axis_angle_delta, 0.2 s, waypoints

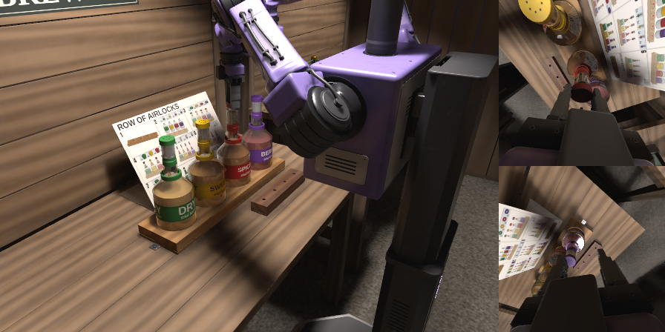R 514 -291 387, 0 0 -100, -69 -73 0, 59. L 501 -76 310, 0 1 -100, 82 -57 -1, 40. Base. Camera -190 795 671, 52 -72 -46, -81 -58 -1

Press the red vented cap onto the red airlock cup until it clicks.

right position: 0.0 0.0 0.0
left position: 0.2 0.3 -0.3; rotation: 0.41 -0.65 -0.64 0.1; gripper: 3.0
base: 0.0 0.0 0.0
